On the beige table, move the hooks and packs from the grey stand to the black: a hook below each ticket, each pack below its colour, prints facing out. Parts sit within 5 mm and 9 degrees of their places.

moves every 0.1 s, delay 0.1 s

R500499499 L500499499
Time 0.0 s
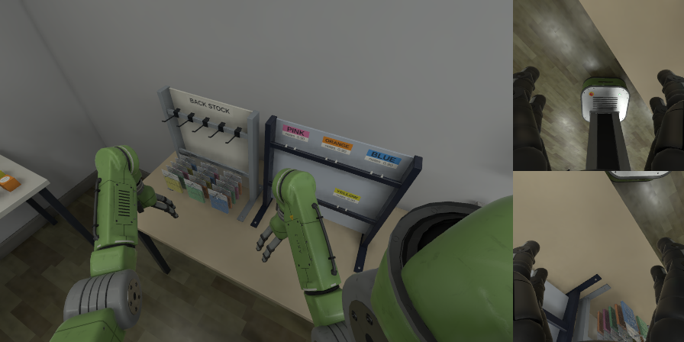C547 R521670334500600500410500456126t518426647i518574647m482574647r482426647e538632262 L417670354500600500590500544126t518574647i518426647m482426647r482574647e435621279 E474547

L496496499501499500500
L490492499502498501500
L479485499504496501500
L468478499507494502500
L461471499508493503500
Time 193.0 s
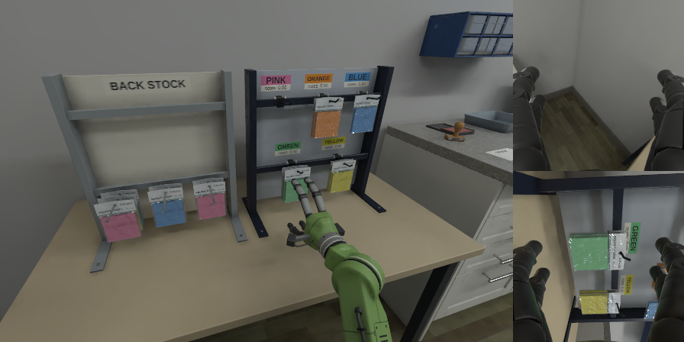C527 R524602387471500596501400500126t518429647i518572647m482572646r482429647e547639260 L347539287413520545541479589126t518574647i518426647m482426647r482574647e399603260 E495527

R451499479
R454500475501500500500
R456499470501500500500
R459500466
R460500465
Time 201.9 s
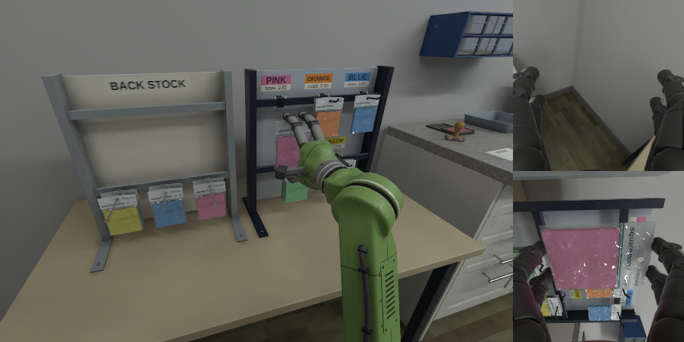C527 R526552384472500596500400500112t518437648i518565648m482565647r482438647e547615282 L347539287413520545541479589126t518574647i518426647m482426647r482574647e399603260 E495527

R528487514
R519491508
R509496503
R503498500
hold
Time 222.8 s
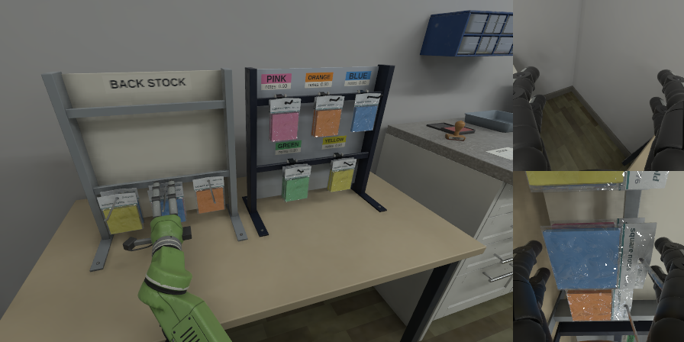C527 R441601386472500596500400500121t518432647i518569647m482568647r482432647e511630277 L348538287413520545541479589126t518574647i518426647m482426647r482574647e399602260 E495527

Ri500497499m500495500r500503499
Rt500498499i500504499m500501500r500503499
Rt500498500i500499501m500498501r500499500
Rt500503501i500489502m500490502r500507502
Rt500510502i500480503m500480503r500515503
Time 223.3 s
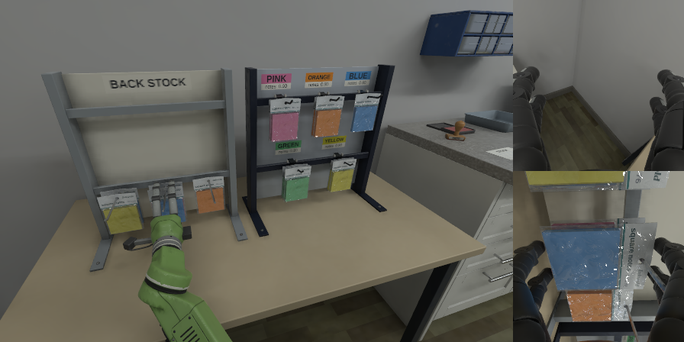C527 R441601386472500596500400500117t518434647i518566647m482566647r482435647e511630277 L348538287413520545541479589126t518574647i518426647m482426647r482574647e399602260 E495527

Rt500514503i500476503m500477503r500521503
Rt500512502r500521503
hold
hold
R502499495m500478503
R504498489
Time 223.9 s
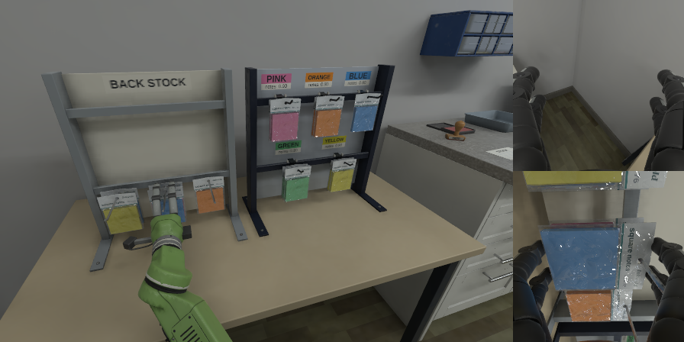C527 R441601386472500596500400500112t518436648i518564647m482564647r482437647e511630277 L348538287413520545541479589126t518574647i518426647m482426647r482574647e399602260 E495527

R507497479
R509497471
R511497466
R511496464
R510496465
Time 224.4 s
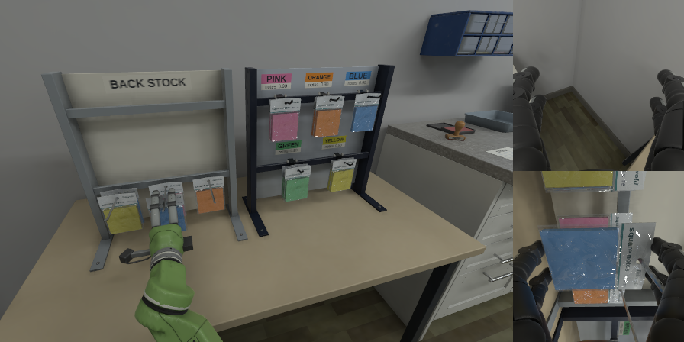C527 R445600372471501596500400501112t518436648i518564647m482564647r482436647e517635267 L348538287413520545541479589126t518574647i518426647m482426647r482574647e399602260 E495527

R510495467
R510493469
R512490471
R523489478
R536484488
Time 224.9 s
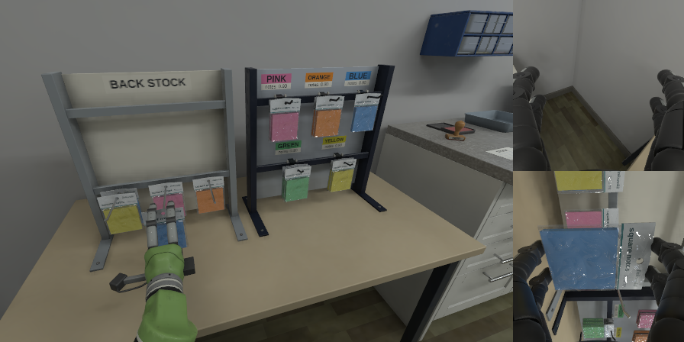C527 R451597356471501596500400501112t518436648i518564647m482564647r482436647e524638259 L348538287413520545541479589126t518574647i518426647m482426647r482574647e399602260 E495527

R545483502
R550482512
R551482516
R550482516
R551483516501501500500
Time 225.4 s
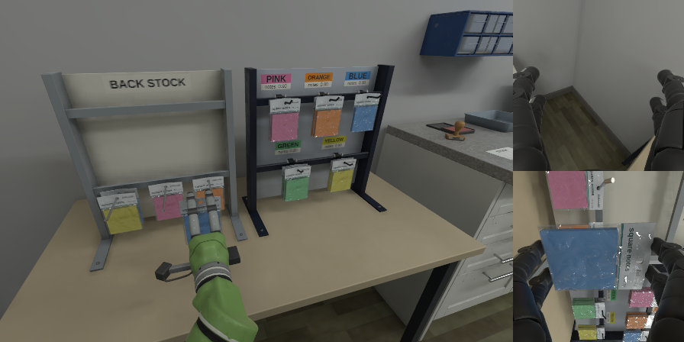C527 R476588359471501596500400501112t518436648i518564647m482564647r482436647e535638257 L348538287413520545541479589126t518574647i518426647m482426647r482574647e399602260 E495527

R551483516
R550483517
R550483518
R550482518
R549483518
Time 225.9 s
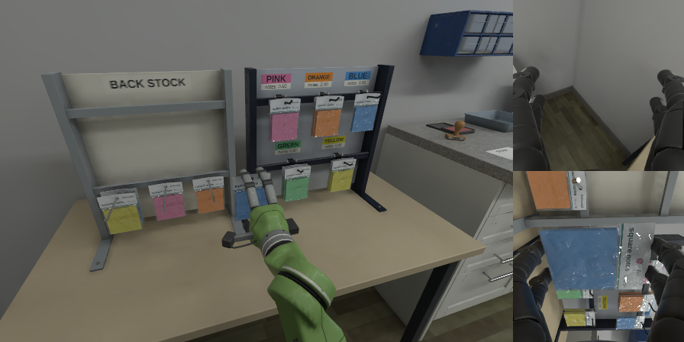C527 R503579369471500596500400500112t518436648i518564647m482564647r482436647e542634260 L348538287413520545541479589126t518574647i518426647m482426647r482574647e399602260 E495527

R549483519
R549483519
R549483519
R550483519
R550483519
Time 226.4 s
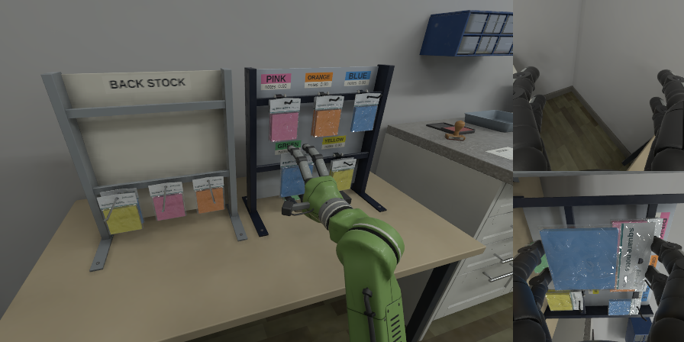C527 R530570380471500596500400500112t518436648i518564647m482564647r482436647e549628271 L347538287413520545541479589126t518574647i518426647m482426647r482574647e399602260 E495527

R549483518
R549483518
R549483519
R549483519
R549484518
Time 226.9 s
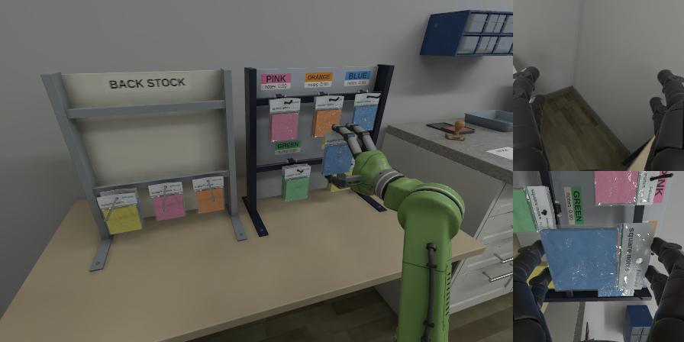C527 R554562390471500596500400500112t518436648i518564647m482564647r482436647e559620281 L347538287413520545541479589126t518574647i518426647m482426647r482574647e399602260 E495527

R549484518
R549483519m500480503r500521503
R549483519
R548484518
R546484517
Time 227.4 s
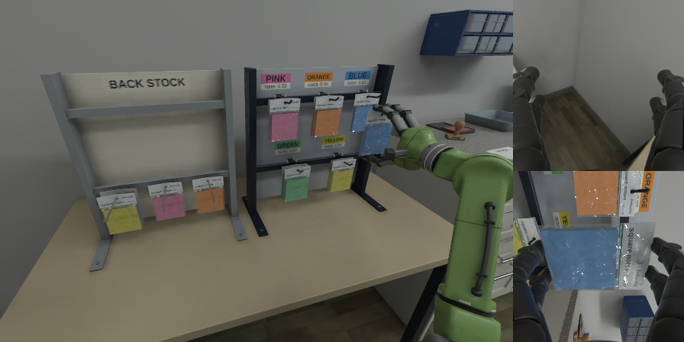C527 R583552402471500596500400500112t518436648i518564647m482564647r482436647e577604293 L347538287413520545541479589126t518574647i518426647m482426647r482574647e399602260 E495527

R542485516
R531489512
R520493508
R509497503
R502499500
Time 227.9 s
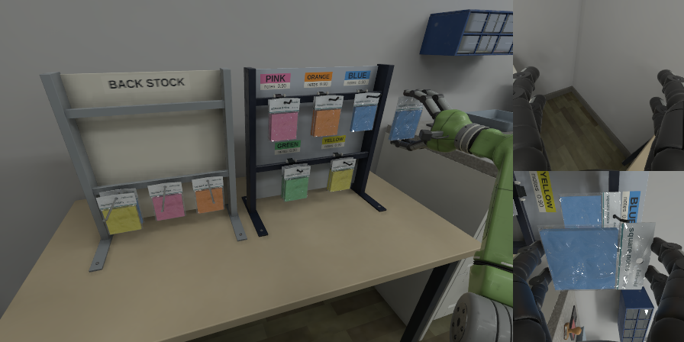C527 R600546408471500596500400500112t518436648i518564647m482564647r482436647e585594298 L347538287413520545541479589126t518574647i518426647m482426647r482574647e399602260 E495527

hold
hold
hold
hold
R499499499
R498499499
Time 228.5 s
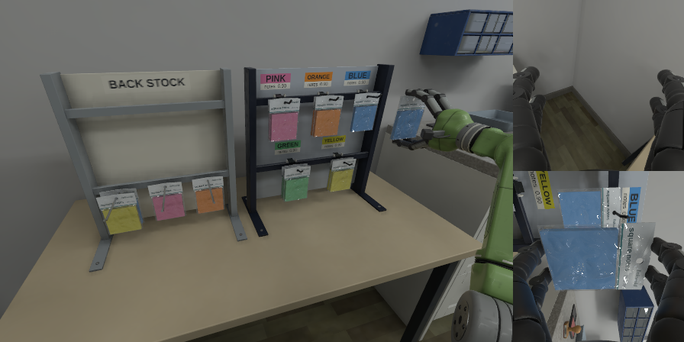C527 R600546409472500596500400500112t518436648i518564647m482564647r482436647e585594298 L347538287413520545541479589126t518574647i518426647m482426647r482574647e399602260 E495527

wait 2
R500499499
hold
R497499501
R491499505
R483498510500499500500
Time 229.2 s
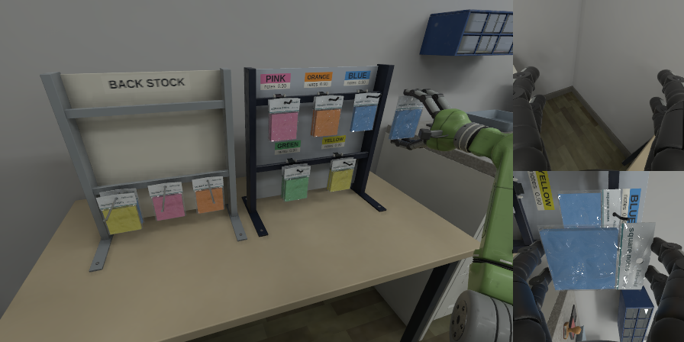C527 R598546410472500596500400500112t518436648i518564647m482564647r482436647e584594299 L347538287413520545541479589126t518574647i518426647m482426647r482574647e399602260 E495527

R475498515
R476499517
R483499517
R490499516
R493499516
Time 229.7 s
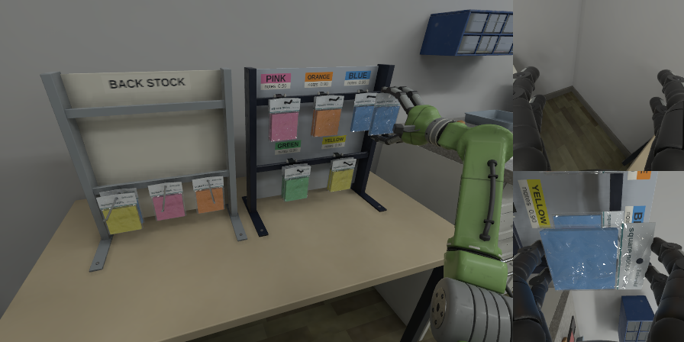C527 R588546419471500596500400500112t518436648i518564647m482564647r482436647e579592304 L347538287413520545541479589126t518574647i518426647m482426647r482574647e399602260 E495527

R495499514500500500500
R496501511
R497503509
R497505508
R497505510
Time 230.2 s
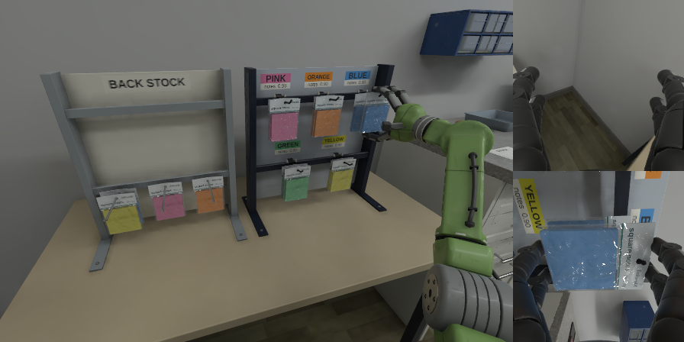C527 R586548426471500596500400500112t518436647i518564647m482564647r482436647e578589307 L347538287413520545541479589126t518574647i518426647m482426647r482574647e399602260 E495527

R496503513
R495501513
R497501509
R498501505
R499500504
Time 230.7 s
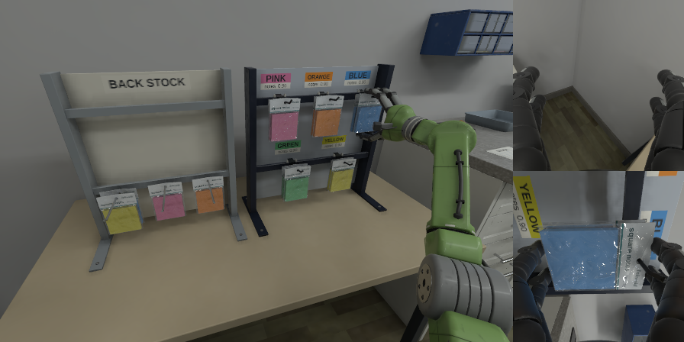C527 R584549432471500596500400500112t518436647i518564647m482564647r482436647e577587310 L347538287413520545541479589126t518574647i518426647m482426647r482574647e399602259 E495527

R499501503t500506501i500490502m500490502r500511502
Rt500499500i500500501m500500501r500500501
Ri500501500m500501500r500499500
Rt500498500i500501500m500501500r500499500
Rt500498500i500501500m500501500r500499500
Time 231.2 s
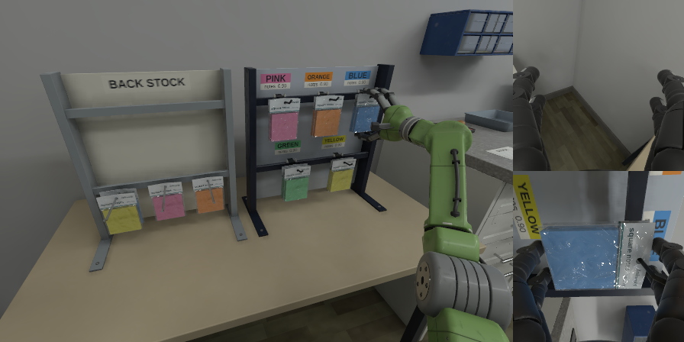C527 R584550434471500596500400500116t518434647i518566647m482566647r482434647e577587311 L347538287413520545541479589126t518574647i518426647m482426647r482574647e399602260 E495527

Rt500498500i500502500m500502500r500498500
Rt500496500i500504500m500505500r500495500
Ri500504500r500496500
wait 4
R502498492
R505498483
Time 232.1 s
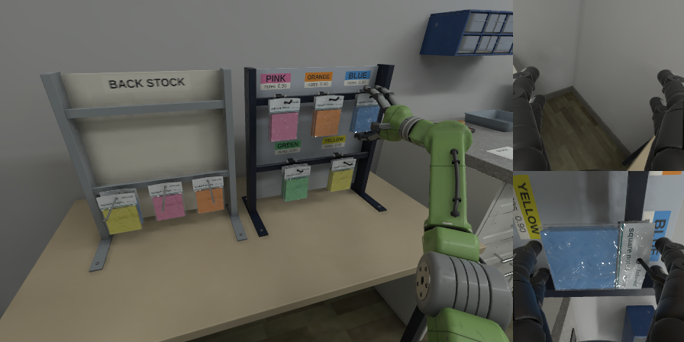C527 R584550433471500596500400500126t518429647i518571647m482571647r482429647e577587310 L347538287413520545541479589126t518574647i518426647m482426647r482574647e399602260 E495527

R509498472
R511497463
R511498456
R508501454
R490506459
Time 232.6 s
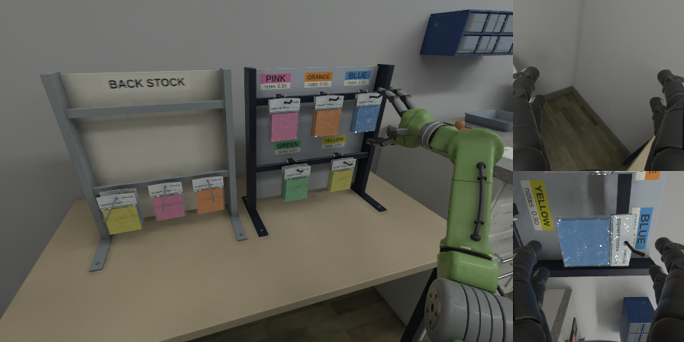C527 R589549415472500596500400500126t518429647i518571647m482571647r482429647e579598300 L347538287413520545541479589126t518574647i518426647m482426647r482574647e399602260 E495527

R470510467
R457513474
R453514477
R453514478
R453514479
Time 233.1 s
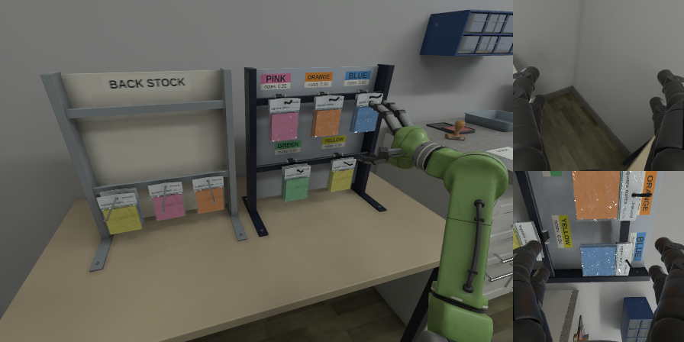C527 R571555399472500596500400500126t518429647i518571647m482571647r482429647e567612289 L347538287413520545541479589126t518574647i518426647m482426647r482574647e399602260 E495527

R452515479
R452515479
R453514478
R454514478
R454514479
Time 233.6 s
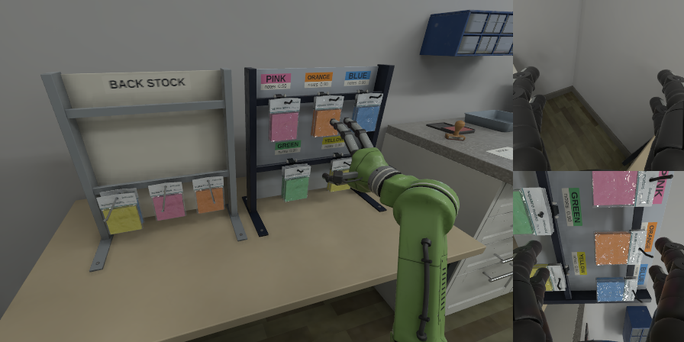C527 R545563388471500596500400500126t518429647i518571647m482571647r482429647e553623277 L347538287413520545541479589126t518574647i518426647m482426647r482574647e399602260 E495527

R454514479
R454515479
R454514479500500500500
R454514479
R454514478
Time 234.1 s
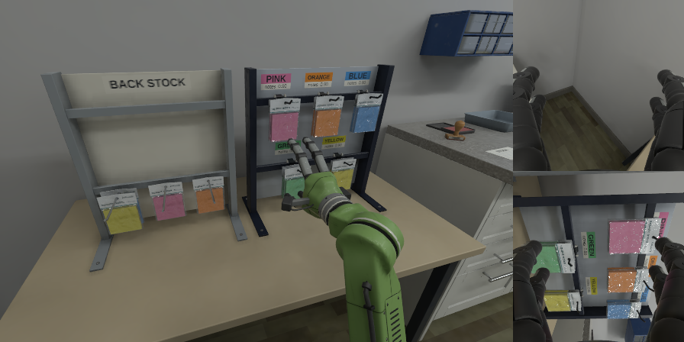C527 R519571377472500596500400500126t518429647i518571647m482571647r482429647e544630265 L347538287413520545541479589126t518574647i518426647m482426647r482574647e399602260 E495527

R455514478
R455514479
R454515480
R453514481
R453515482
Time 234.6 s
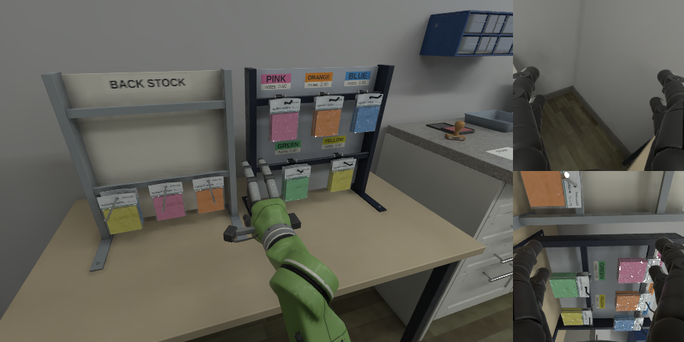C527 R493580366472500596500400500126t518429647i518571647m482571647r482429647e538635258 L347538287413520545541479589126t518574647i518426647m482426647r482574647e399602260 E495527

R453514483
R454513483
R453514484
R453515484
R453514484
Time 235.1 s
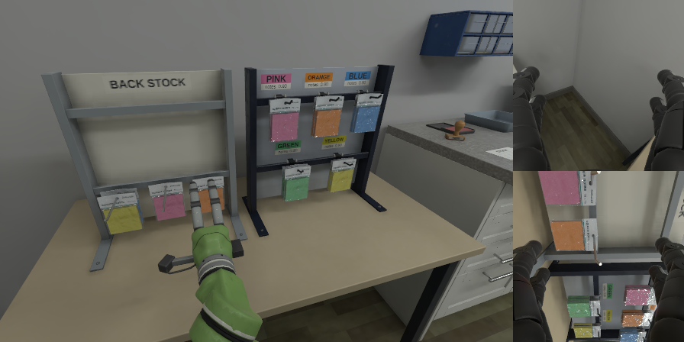C527 R467588357472500596500400500126t518429647i518571647m482571647r482429647e529636258 L348538287413520545541479589126t518574647i518426647m482426647r482574647e399602260 E495527

R453514485
R452514485
R452514484
R453514484
R456513485
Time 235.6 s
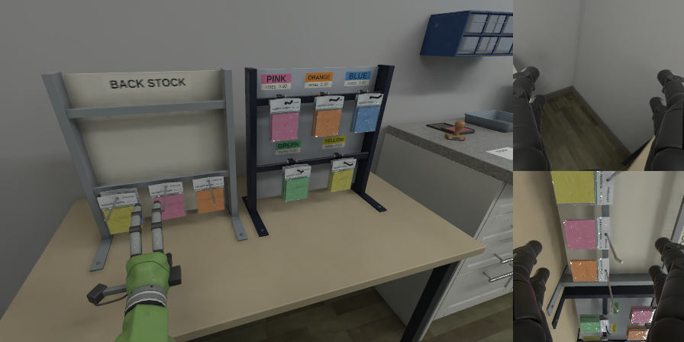C527 R443595349472500596500400500126t518429647i518571647m482571647r482429647e518636258 L348538287413520545541479589126t518574647i518426647m482426647r482574647e399602260 E495527

R461511486
R471508489
R481505493
R492503497
hold
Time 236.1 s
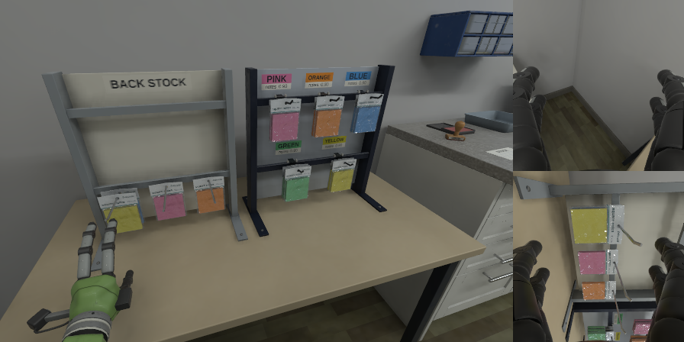C527 R423601343472500596500400500126t518429647i518571647m482571647r482429647e507633258 L348538287413520545541479589126t518574647i518426647m482426647r482574647e400602260 E495527

R501499499
hold
hold
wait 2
R502499500
hold
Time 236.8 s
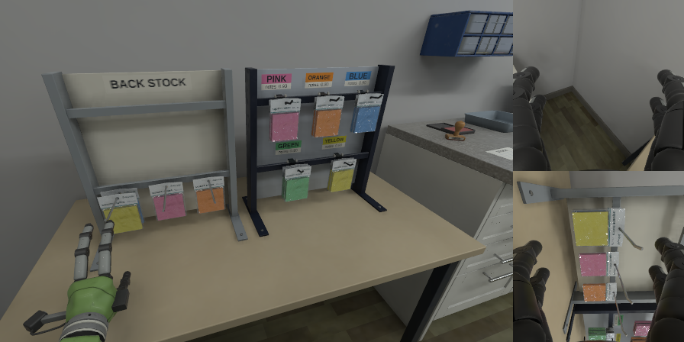C527 R423601343471500596500400500126t518429647i518571647m482571647r482429647e507633258 L348538287413520545541479589126t518574647i518426647m482426647r482574647e400602260 E495527

R502499499
hold
hold
R499499506
R496500515
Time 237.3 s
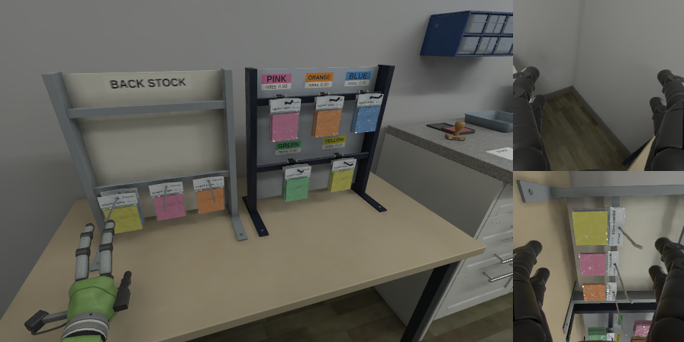C527 R423601345471500596500400500126t518429647i518571647m482571647r482429647e507633259 L348538287413520545541479589126t518574647i518426647m482426647r482574647e400602260 E495527

R493500526
R490499536
R488499543
R488499546
R489499542
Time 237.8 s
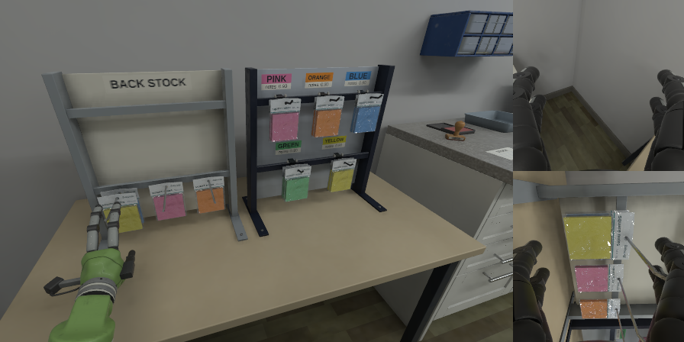C527 R418601362472500596500400500126t518429647i518571647m482571647r482429647e501628266 L348538287413520545541479589126t518574647i518426647m482426647r482574647e400602260 E495527

R491498535
R493498525
R496499516
R499499508
hold
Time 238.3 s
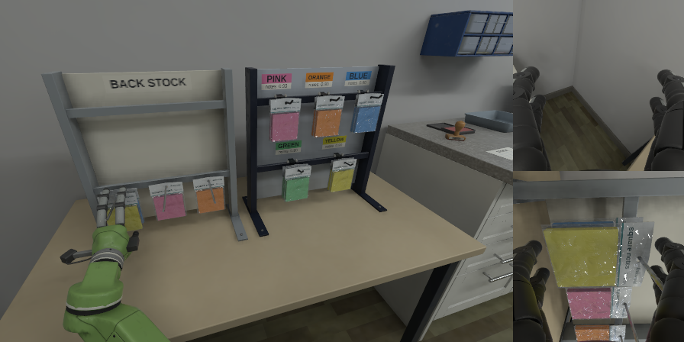C527 R414601378472500596500400500126t518429647i518571647m482571647r482429647e495620277 L348538287413520545541479589126t518574647i518426647m482426647r482574647e400602260 E495527

hold
Rt500502500i500498500m500498500r500502500
R500499499t500508500i500492500m500493500r500507500
R500499500t500504500i500498500m500498500r500502500
Rt500505501i500492502m500492502r500508502
Rt500508502i500485503m500485503r500514503
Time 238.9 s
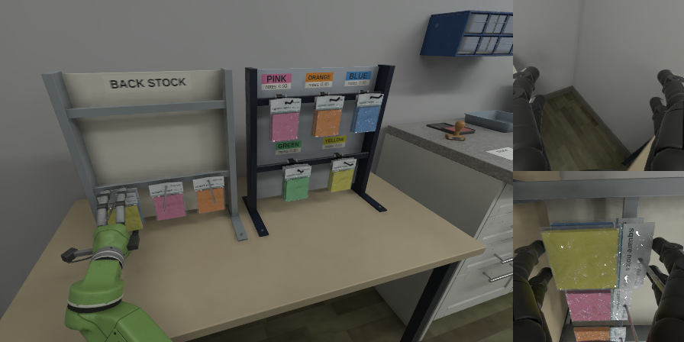C527 R413601378471500596500400500116t518434647i518567647m482567647r482434647e494620277 L348538287413520545541479589126t518574647i518426647m482426647r482574647e400602260 E495527

Rt500512503i500480504m500480504r500519504
Rt500511502r500517503
hold
hold
R502498496
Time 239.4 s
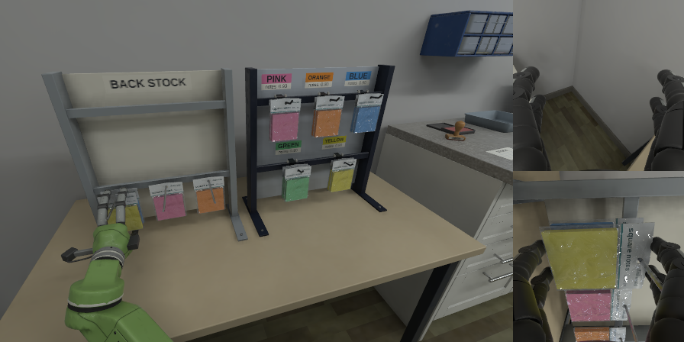C527 R413601378471500596500400500113t518436648i518564648m482565648r482436648e494620277 L348538287413520545541479589126t518574647i518426647m482426647r482574647e400602260 E495527

R504497491
R507496481
R509496472
R511496466
R511496464
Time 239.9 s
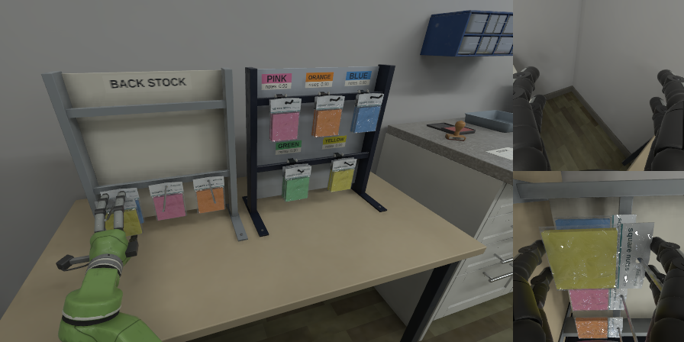C527 R416600370471500596500400500113t518435648i518564648m482564648r482436648e497623272 L348538287413520545541479589126t518574647i518426647m482426647r482574647e400602260 E495527

R511495465
R511494467
R510493469
R511491472
R522492478
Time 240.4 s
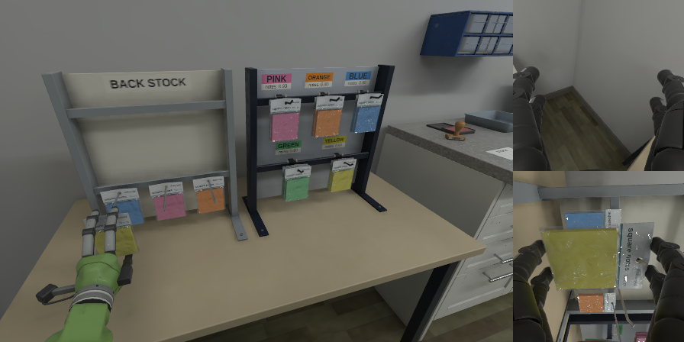C527 R422598351471500596500400500113t518436648i518564648m482565648r482436648e504630261 L348538287413520545541479589126t518574647i518426647m482426647r482574647e400602260 E495527

R535494485
R546496499
R551498511
R553499516
R553499517
